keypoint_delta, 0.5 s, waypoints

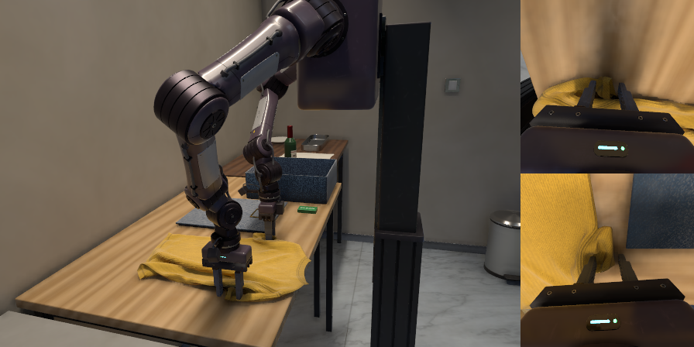R 12 535 1160, 0 100 -1, 23 1 97, 40. L -96 535 843, 0 100 0, -95 0 31, 41. Base. Camera 1333, -1 27 96, 100 4 0

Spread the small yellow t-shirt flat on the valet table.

R500502500502500509497500491 L500502499509500498492500504 B500500500
